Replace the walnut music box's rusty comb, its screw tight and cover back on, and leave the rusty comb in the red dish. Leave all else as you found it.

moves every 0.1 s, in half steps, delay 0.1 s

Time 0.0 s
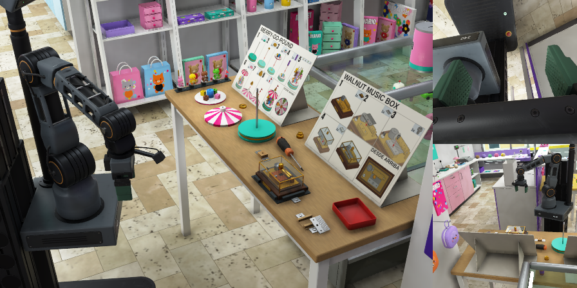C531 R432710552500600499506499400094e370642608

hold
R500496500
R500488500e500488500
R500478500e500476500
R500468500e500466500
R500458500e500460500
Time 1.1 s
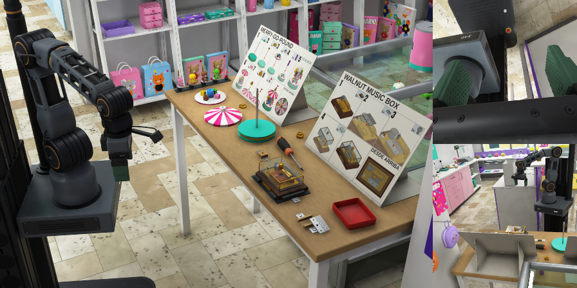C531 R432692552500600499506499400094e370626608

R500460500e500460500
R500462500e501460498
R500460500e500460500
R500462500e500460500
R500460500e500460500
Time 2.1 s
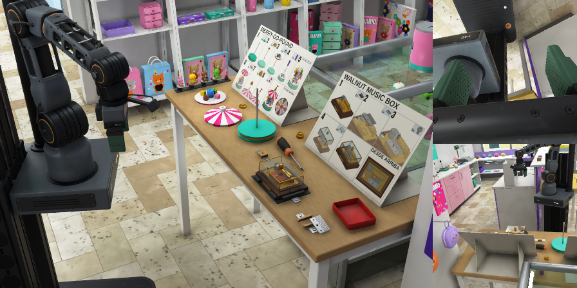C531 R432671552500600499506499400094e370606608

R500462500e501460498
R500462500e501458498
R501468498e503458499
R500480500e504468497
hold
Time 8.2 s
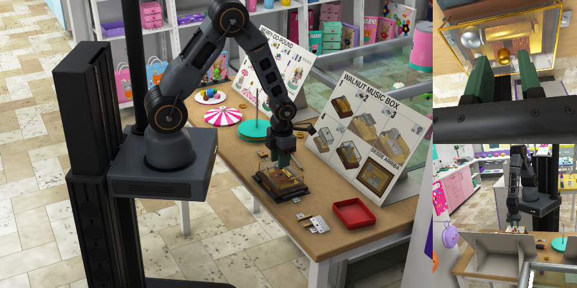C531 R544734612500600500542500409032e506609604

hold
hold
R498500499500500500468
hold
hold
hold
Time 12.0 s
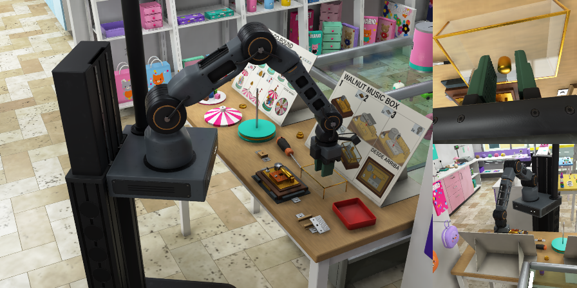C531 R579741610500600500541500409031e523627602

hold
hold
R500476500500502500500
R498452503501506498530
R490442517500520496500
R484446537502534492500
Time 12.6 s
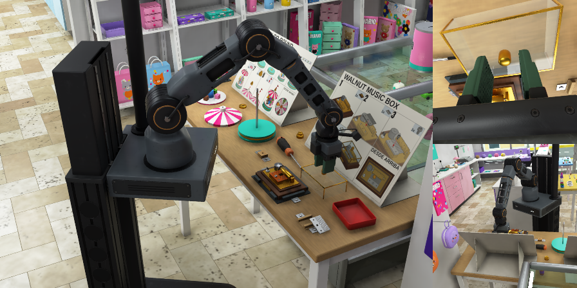C531 R578734611502600500537500407035e519621603

R477466565502552488500
R467486589502570485500
R464496594498574483500
R464498590498572483500
R467500584497570485500
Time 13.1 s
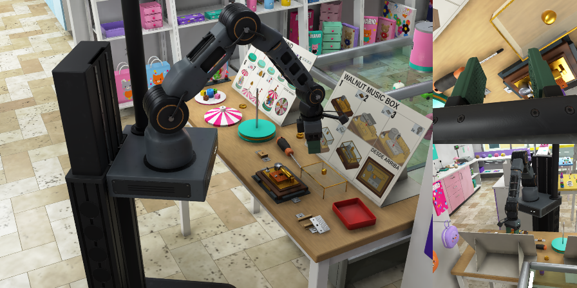C531 R571728632515599495480498402063e509615615

R467502580494568485500
R466506582493570484500
R461510591490576485500
R460516592486574488500
R460520588487568490500
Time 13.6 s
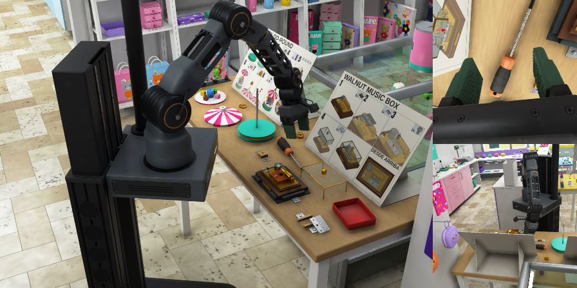C531 R562729654520596478428499431065e506619629

R465520575490556492500
R475514553492540493500
R486508529495524497500
R494504510
hold
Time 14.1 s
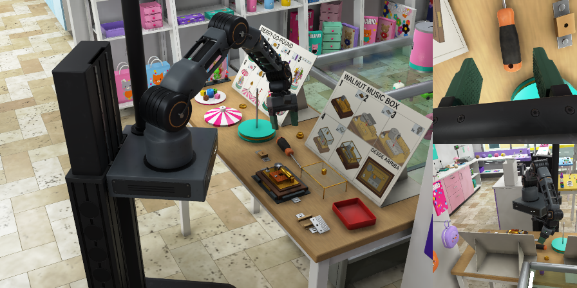C531 R555733672512591461404500471065e505632643

hold
R500522496500502500487
R500546491500504500500
R501560487500504500500
R501560487
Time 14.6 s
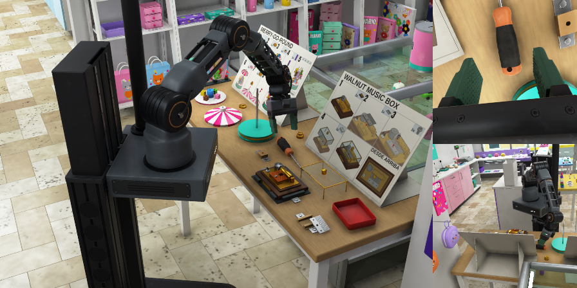C531 R555740670511591461404500473063e507637645

R501552489503502499500
R502542492
R500522496
R498506499
hold
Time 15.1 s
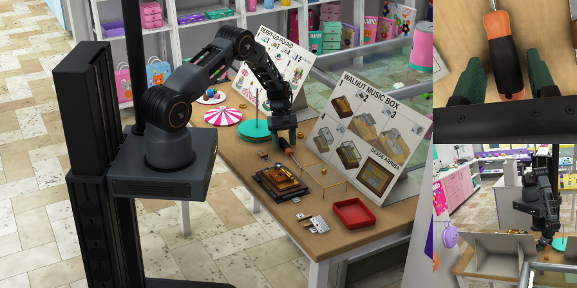C531 R555751668510592462403500474052e509642646

R500500500500500500460
R500500500500500500460
R500500500500500500460
R500500500500500500460
R500500500500500500460
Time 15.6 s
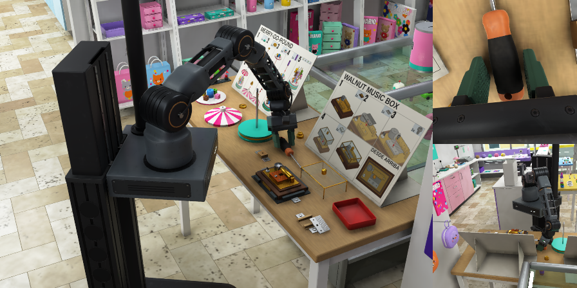C531 R555751668511592462403500474039e509642646

hold
hold
hold
R501468498508500502500
R504432497520502504500
R506392490538502510500
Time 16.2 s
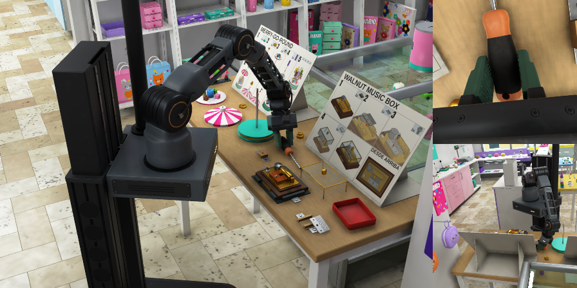C531 R555748668510593464403500474032e509640644

R506368481551502515500
R508358470557504516500
R506368460557506516500
R505388446558514511500
R500408429557522509500
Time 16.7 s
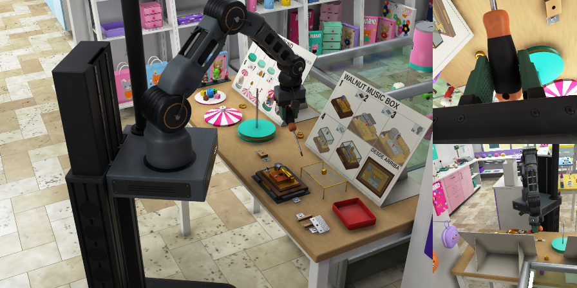C531 R556714662499600510403501478032e501611621

R494422416558526507500
R489432409556526506500
R483444403555528503500
R477458398554530502500
R463478393552532497500
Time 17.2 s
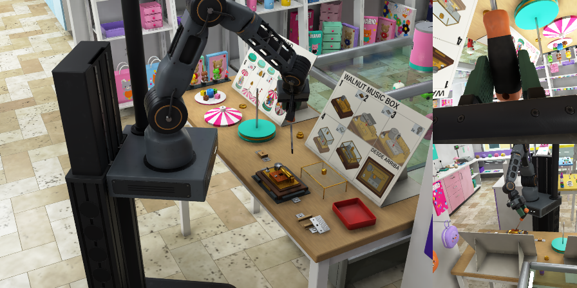C531 R554694638504580560400502503032e488598598

R453494391548534492500
R450506401543532492500
R458516419535526494500
R475528454520518497500
R490534485507510499500
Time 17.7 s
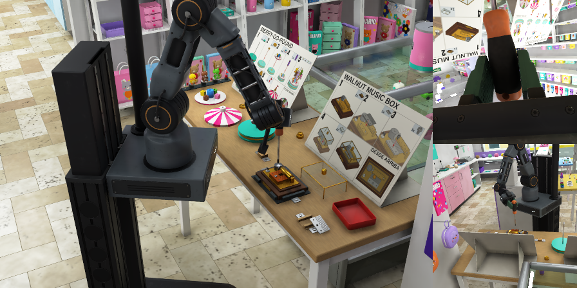C531 R541693610531546583406501535032e485597583

R497524501
R499508502499502502500
R498500499
hold
hold
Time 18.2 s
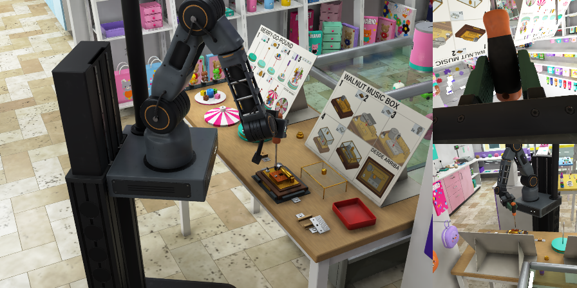C531 R540697609534545583407500538032e487598582

R500502496
R499504493
R499506490
R500506491
R500506496
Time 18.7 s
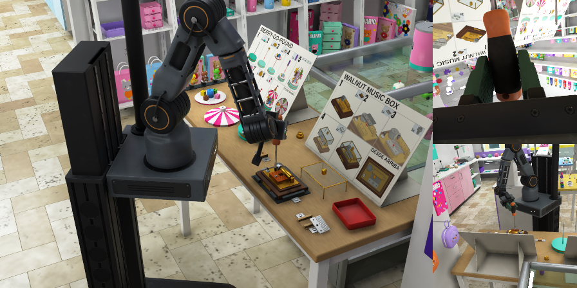C531 R540698608534545583407500538032e488599581

R500508500
R500508500
R500508500
R500508500
R500508500
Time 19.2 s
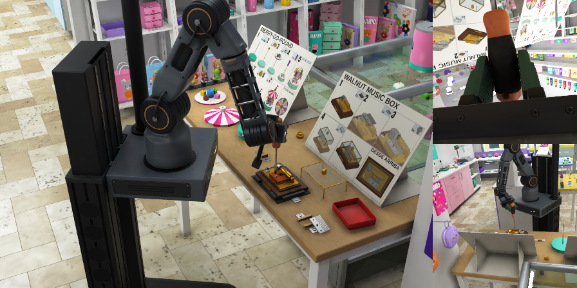C531 R540700607534545583407500538032e490600580

R500506500
R500506500
R500508500
R500508500
R498498499
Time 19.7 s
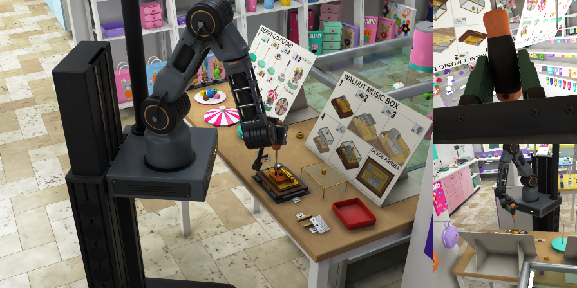C531 R540701607534544583407501538032e493601579

R500498500
hold
hold
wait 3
R501502498
R501504498
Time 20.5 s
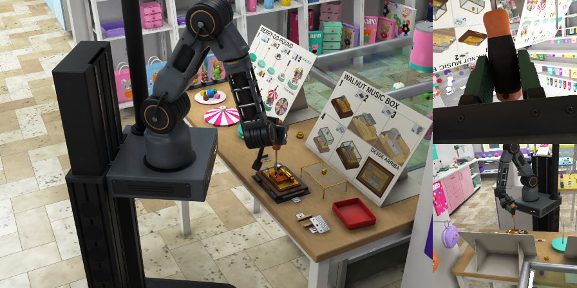C531 R540701607534545583407500538032e492601579

R498504499
R499504502497490501500
R499504502497476501500
R500504500499466502500
R498504499500462500500
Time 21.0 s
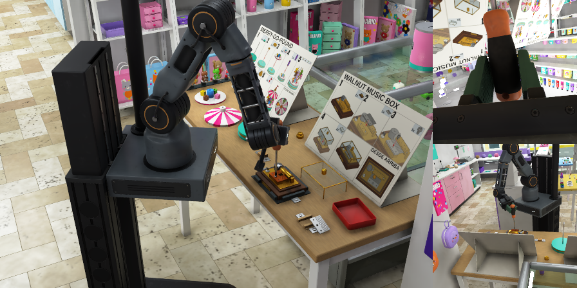C531 R540702607527545585404500530032e494602578

R497504501498462499500
R497504501498462499500
R497504501498462499500
R498504499500462500500
R502504501499462502500
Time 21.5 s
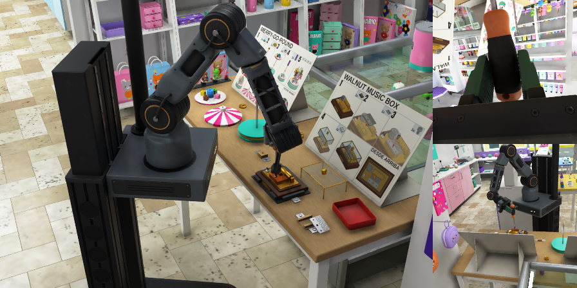C531 R540702607495545589400501494032e501606577

R500504504497464501500
R496502503498462499500
R496504500501462498500
R499504497502462501500
R497504501500462500500
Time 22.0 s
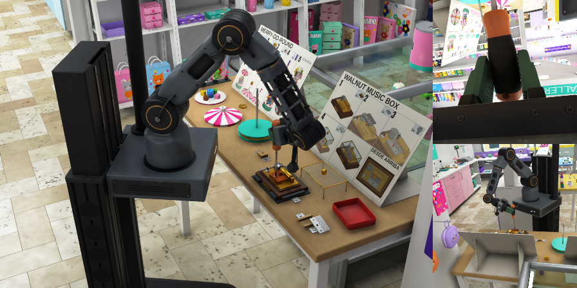C531 R540702607461545580410501456032e510612580

R497504501500464500500
R497504501500462500500
R497504501500462500500
R499504502499462502500
R497504501500462500500
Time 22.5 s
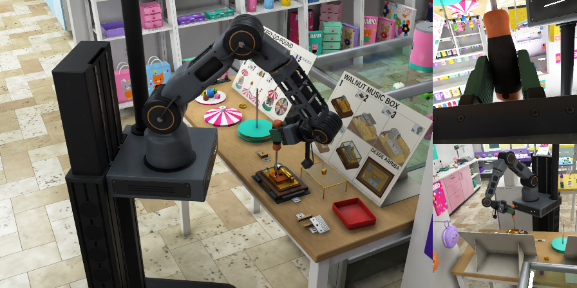C531 R540702607438545564428501430032e514616584

R497502501500462500500
R497504501500462500500
R501504498501462503500
R497504496502464501500
R496504500500462500500
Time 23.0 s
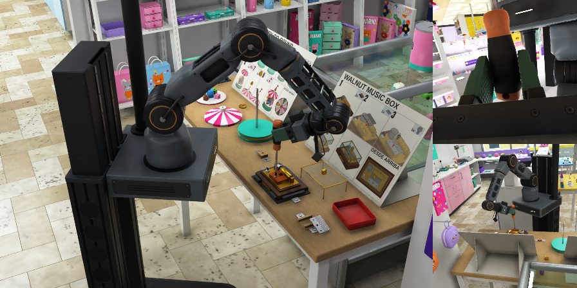C531 R540702607419545538458500409032e519620591

R496504500500462500500
R499504502499462502500
R497504501499462502500
R497504498500462500500
R497504496502464501500
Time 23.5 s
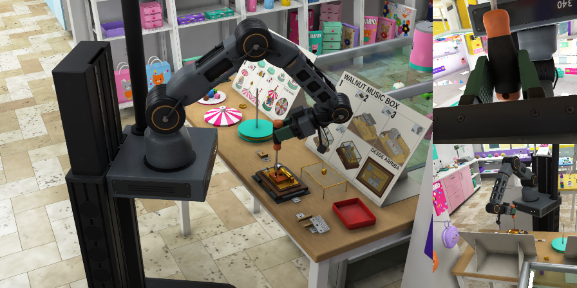C531 R540702607411546504496500400032e520623600

R498504499499464502500
R498504499499462502500
R498504499499462502500
R498504499499462502500
R495504497500462500500
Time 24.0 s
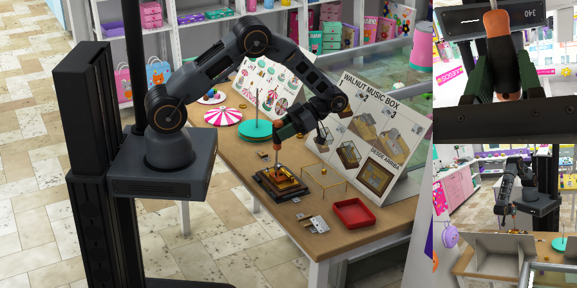C531 R540702607414545475528500404032e520623606

R495504497500462500500
R497504498499462502500
R497504498499464502500
R497504498499464502500
R498504495501462503500
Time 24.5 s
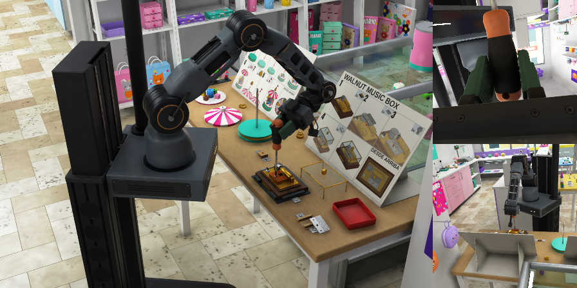C531 R540702607429546447559499420032e516621613

R498504495501462503500
R497504496499462502500
R497504496499462502500
R501506498498462503500
R501506498498462503500
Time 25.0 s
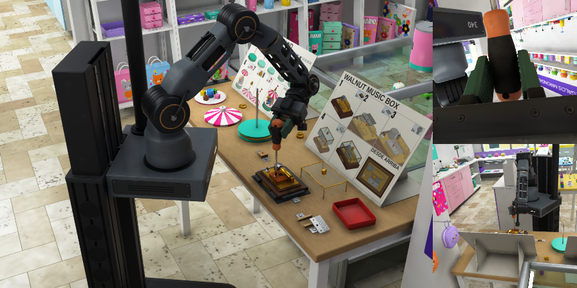C531 R540702607452546425584499446032e510617618

R497504496499464502500
R496504495500462500500
R497504496499472502500
R497504496499488502500
hold
